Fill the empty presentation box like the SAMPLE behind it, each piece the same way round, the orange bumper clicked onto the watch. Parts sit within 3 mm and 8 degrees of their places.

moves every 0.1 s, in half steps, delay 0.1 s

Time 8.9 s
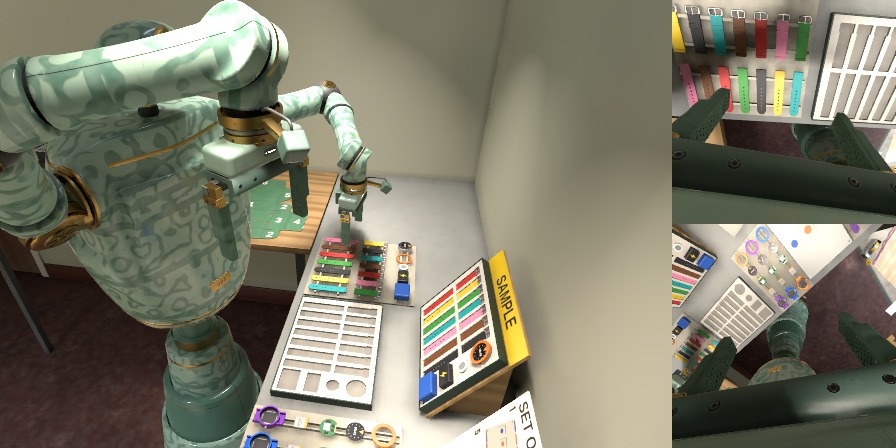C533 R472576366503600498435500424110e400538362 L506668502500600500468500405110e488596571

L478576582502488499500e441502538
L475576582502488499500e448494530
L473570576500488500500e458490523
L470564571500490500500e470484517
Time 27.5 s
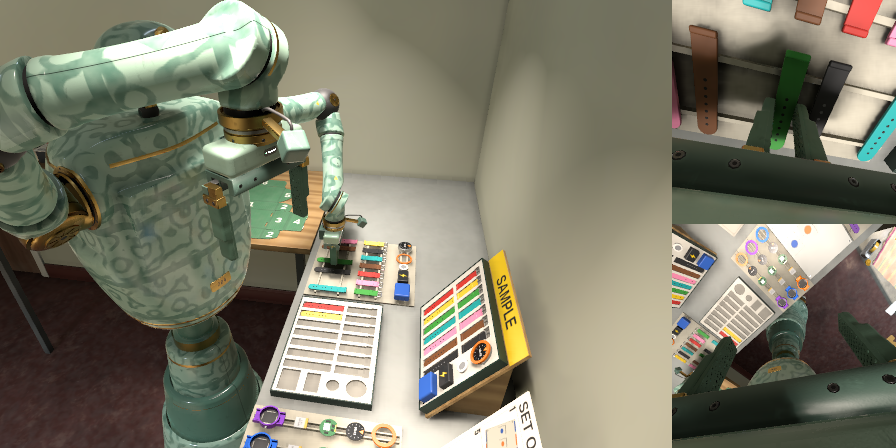C533 R472576366503600498435500424110e400539362 L494713528501600500483500401021e486600572

L505444449
L508450425
L505460408
L503472402e557526446
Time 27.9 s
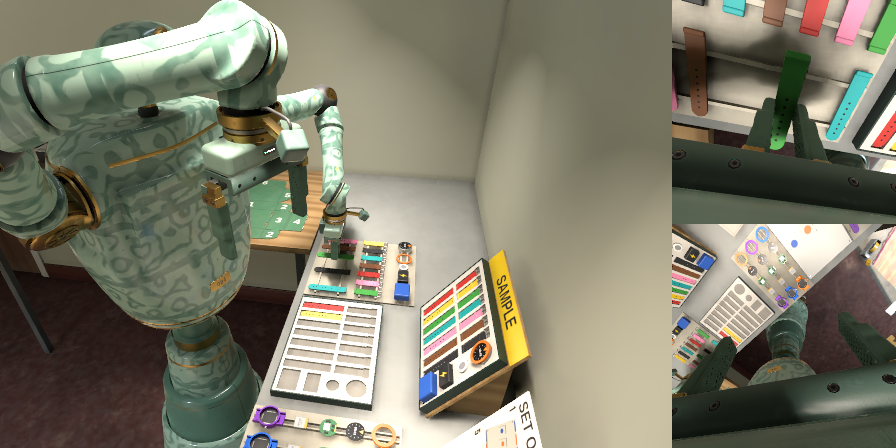C533 R472576366503600498435500424110e400539362 L495701517501600500483500401021e486599572

L495484400
L489492399
L478500400
L473506401
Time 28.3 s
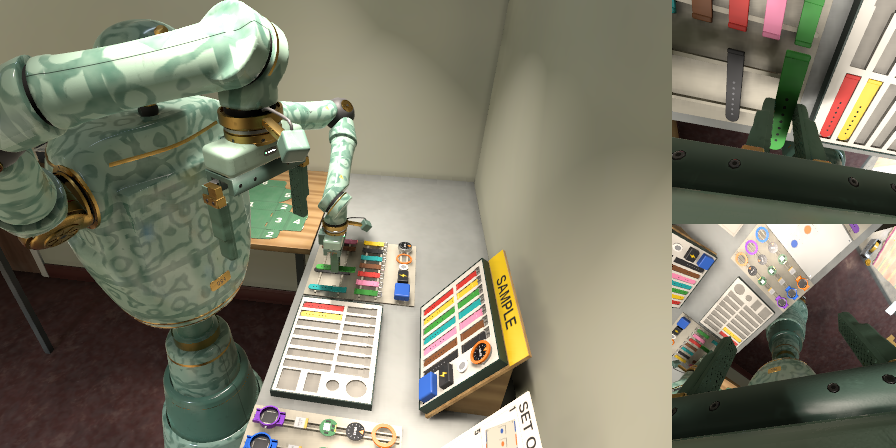C533 R472576366503600498435500424110e400538361 L494697496500600500483500401021e499605558

L470512403
L468516407e538536396
L466524409
L469530416
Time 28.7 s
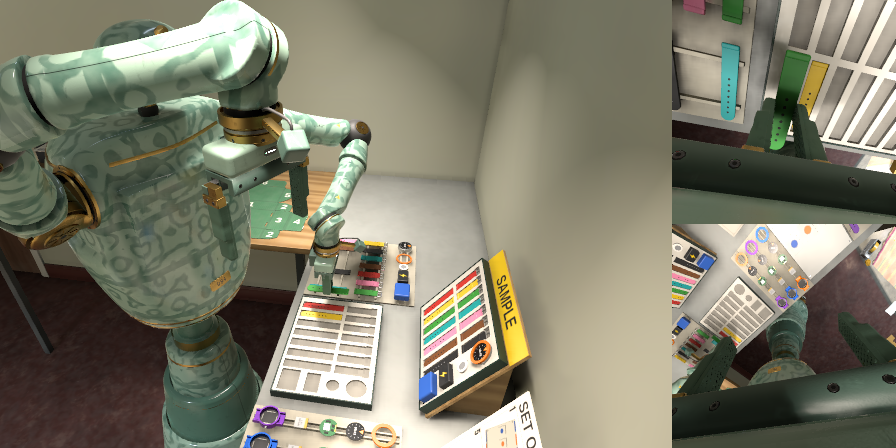C533 R472576366503600498435500424110e400538362 L488700475500600500483500401021e509614537

L476538436
L485542462
L493538483
L498528497
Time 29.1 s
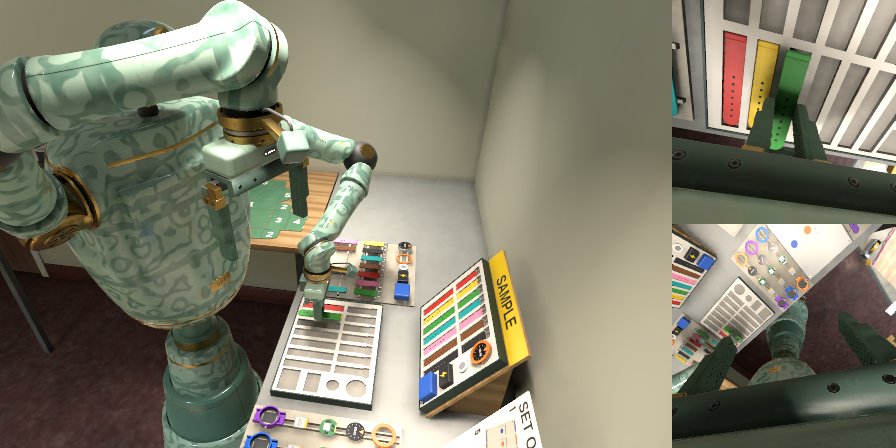C533 R472576366503600498435500424110e400538362 L482708461500600500483500401021e510622521

L500514500
hold
hold
hold
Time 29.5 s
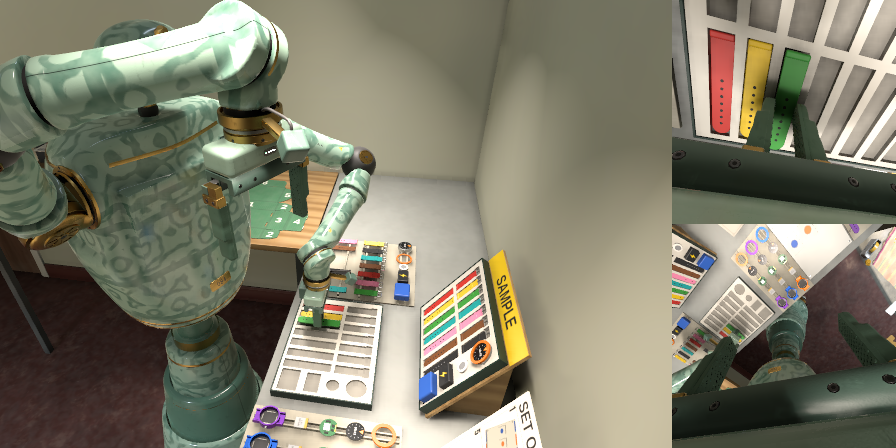C533 R472576366503600498435500424110e400538362 L482711460500600499483499401021e510625520

L498506501
L498512501
L498512501
L500508500
hold
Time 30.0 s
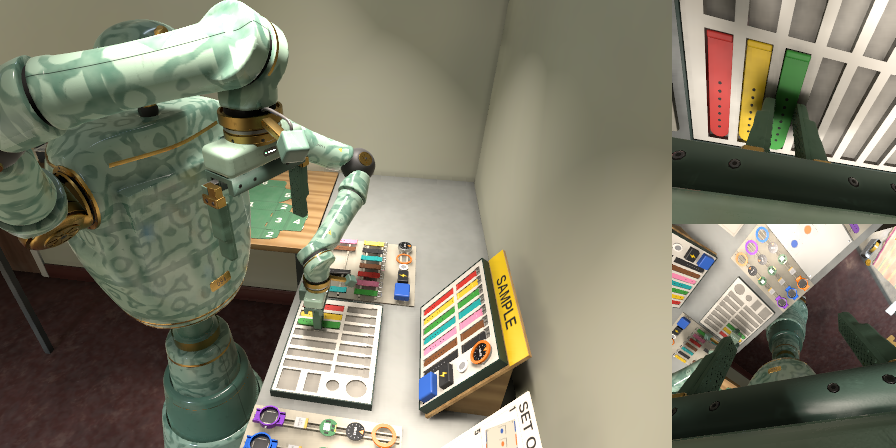C533 R472576366503600498435500424110e400538362 L482713460500600499483499401021e509626519

hold
hold
hold
L498500501500500500510
hold
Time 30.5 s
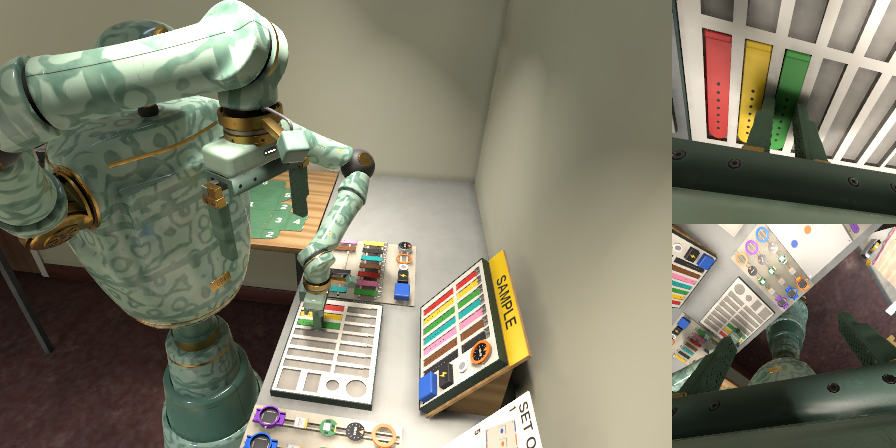C533 R472576366503600498435500424110e400538362 L482714460500600499483499401023e509626519

hold
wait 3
L500486503
L500476507
L504472526
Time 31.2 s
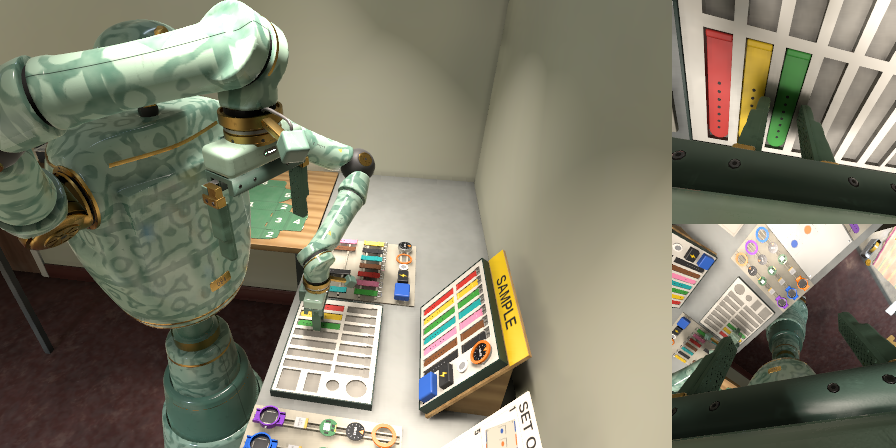C533 R472576366503600498435500424110e400538362 L482713460500600499483499401031e509625520

L507476551
L513484577
L515494593
L514498601
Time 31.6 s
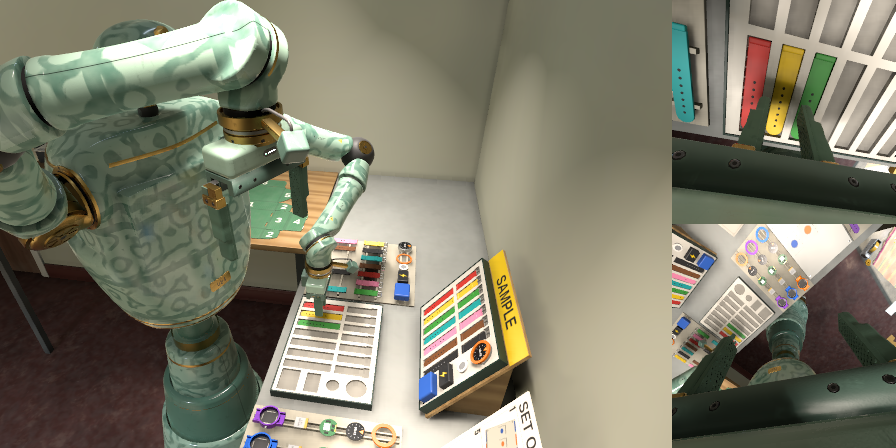C533 R472576366503600498435500424110e400538362 L483708468500600499483499401031e509621531

L514500598
L514502584
L511504566
L506508543
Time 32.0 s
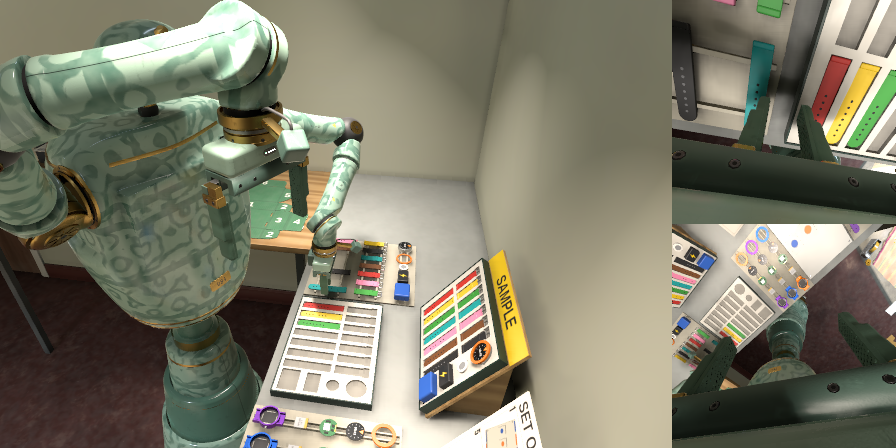C533 R472576366503600498435500424110e400538361 L487708491500600499483499401031e502614550

L502510523
L503506510
L501502504
hold
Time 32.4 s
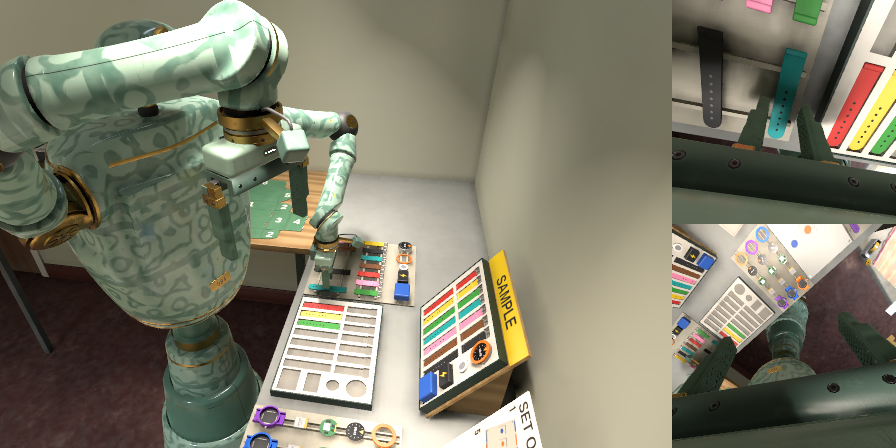C533 R472576366503600498435500424110e400538361 L488710497500600499483499401031e499612555

hold
L497512500e508504487
L496524498
L499524498
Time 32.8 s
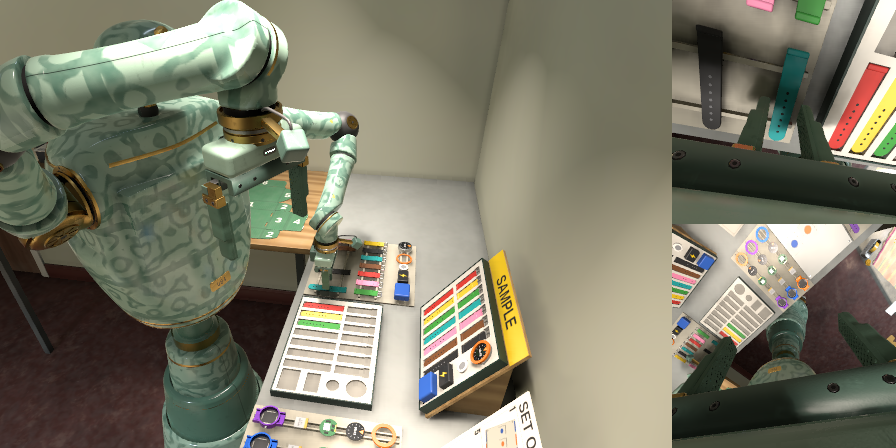C533 R472576366503600498435500424110e400538362 L488711497500600500483500401031e500612554

L500516500
L500508500
hold
hold
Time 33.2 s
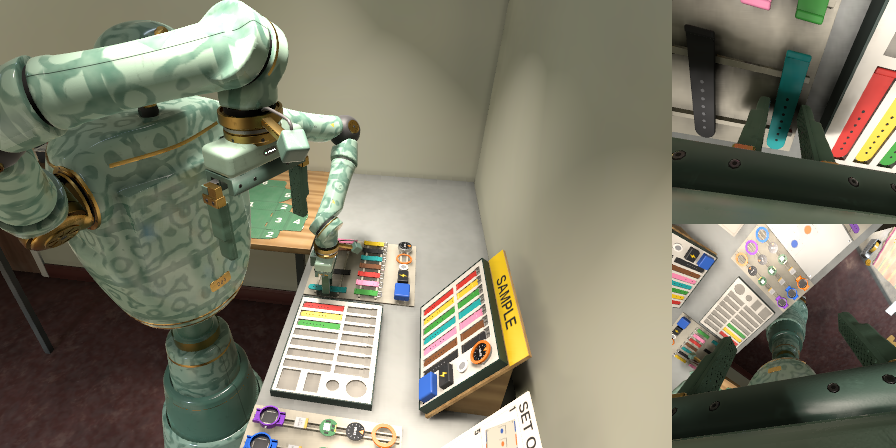C533 R472576366503600498435500424110e400538362 L488715497500600500483500401031e501614552

L500500500500500500487
hold
hold
hold
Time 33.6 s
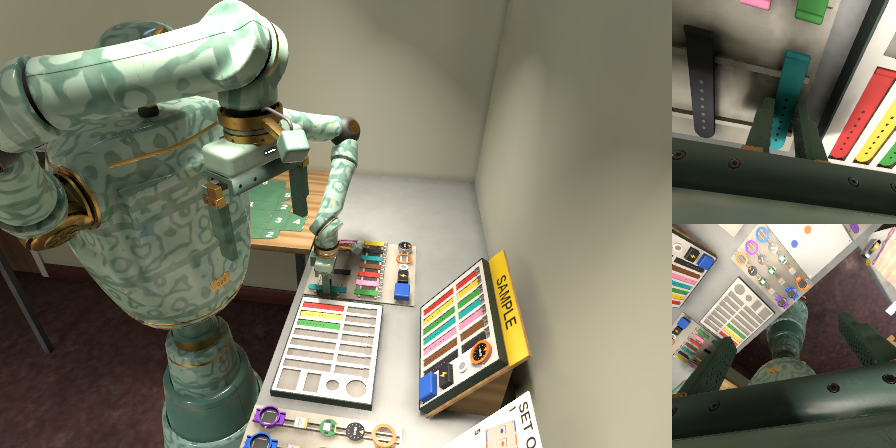C533 R472576366503600498435500424110e400538362 L488715497500600500483500401021e501614552

hold
L500500500500500500496
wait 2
L499488498500500500490
L498476494
L494474475
L491478453
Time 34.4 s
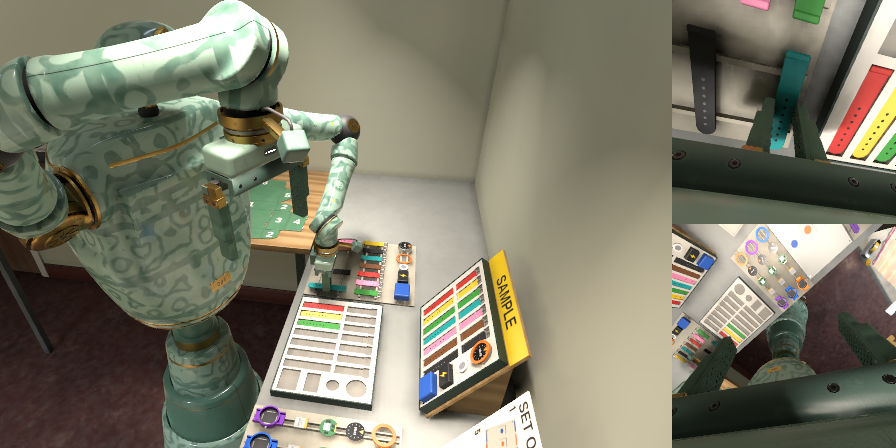C533 R472576366503600498435500424110e400538362 L488713496500600499483500401021e501613553

L489486429
L487492411
L484498403
L484500403
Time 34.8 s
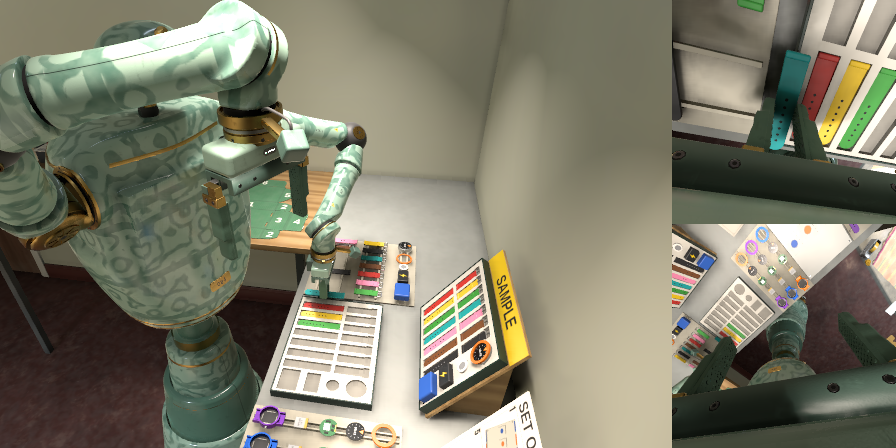C533 R472576366503600498435500424110e400538362 L486709482500600500483500401021e506618542

L484500406e519522403
L485498410
L488500422
L490504438
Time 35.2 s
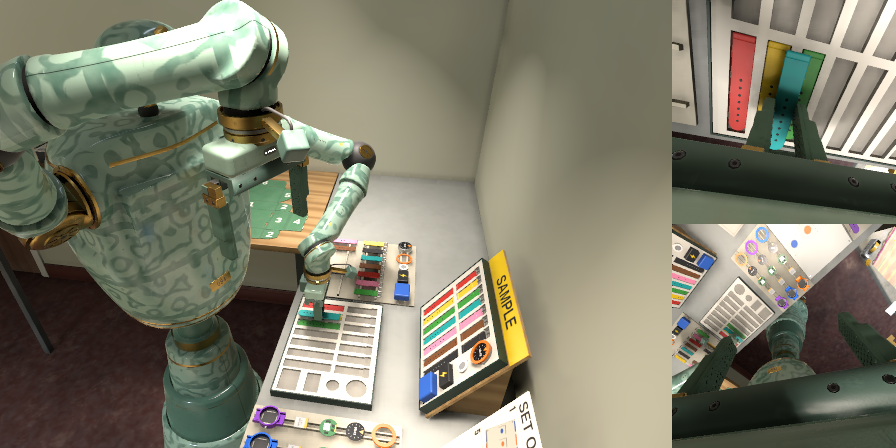C533 R472576366503600498435500424110e400538362 L482709462500600500483500401021e510623521

L494508460
L496510478
L497506490
hold
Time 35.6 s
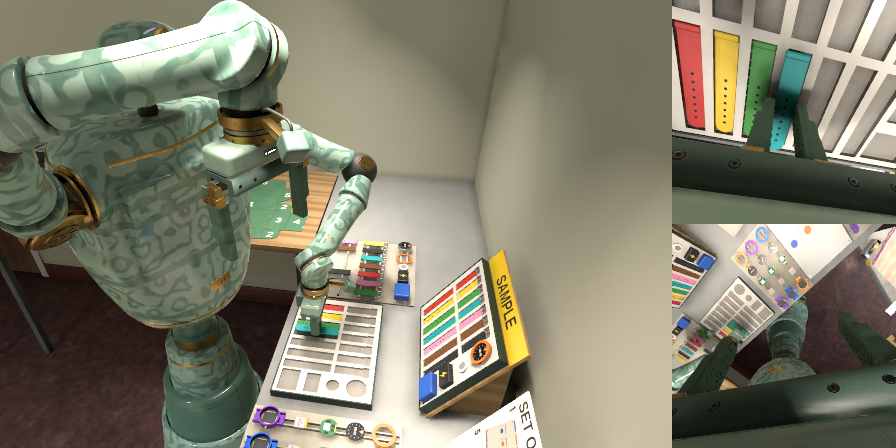C533 R472576366503600498435500424110e400538362 L481711452500600500483500401021e510626512

hold
hold
L500506503
L498512501
L498512501
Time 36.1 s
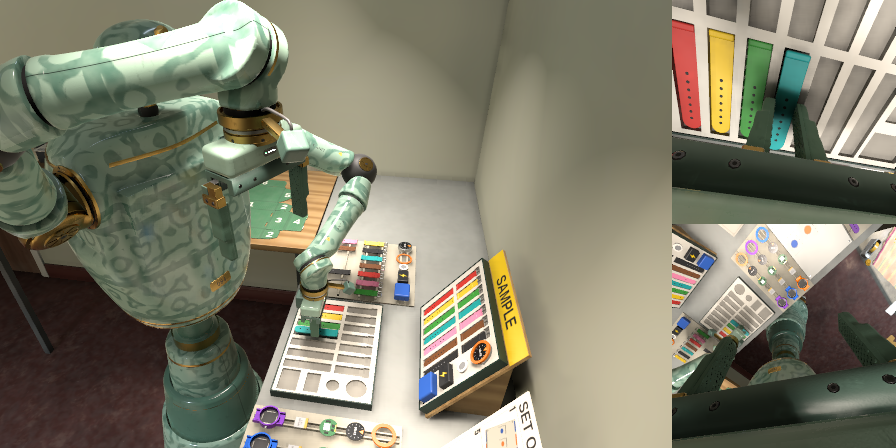C533 R472576366503600498435500424110e400538362 L481712452500600499483499401021e509626511

L500508500
L500504500
hold
hold
